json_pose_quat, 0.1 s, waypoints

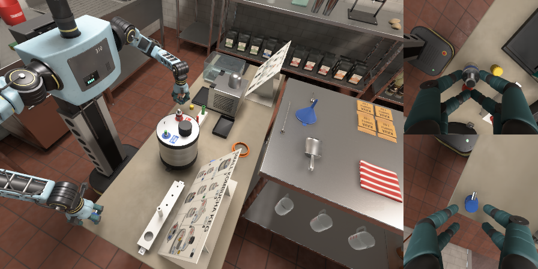R 334 -429 840, 0 0 -100, 88 48 0, 42, tips 19 -29 131, 19 29 131, -19 29 131, -19 -29 131. L 332 314 857, 1 0 -100, 79 62 0, 22, tips 19 19 130, 19 -19 131, -19 -6 126, -19 6 126. Base. Camera 780 -489 1682, -22 59 -78, 90 42 7
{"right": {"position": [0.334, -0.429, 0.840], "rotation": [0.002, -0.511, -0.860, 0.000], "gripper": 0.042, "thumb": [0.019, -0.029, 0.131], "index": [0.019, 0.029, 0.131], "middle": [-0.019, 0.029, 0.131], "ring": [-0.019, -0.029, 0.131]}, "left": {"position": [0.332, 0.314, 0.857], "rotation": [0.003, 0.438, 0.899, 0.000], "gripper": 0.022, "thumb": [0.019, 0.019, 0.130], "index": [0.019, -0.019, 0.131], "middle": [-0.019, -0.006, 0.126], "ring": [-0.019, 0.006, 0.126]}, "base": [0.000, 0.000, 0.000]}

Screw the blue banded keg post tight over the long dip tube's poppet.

{"right": {"gripper": 0.043, "thumb": [0.019, -0.029, 0.130], "middle": [-0.019, 0.027, 0.131]}, "left": {"position": [0.330, 0.282, 0.889], "rotation": [0.001, 0.396, 0.918, -0.002], "gripper": 0.008, "thumb": [0.019, 0.006, 0.125], "index": [0.019, 0.002, 0.122], "middle": [-0.019, 0.000, 0.123], "ring": [-0.019, 0.000, 0.123]}, "base": [0.001, 0.000, 0.000]}
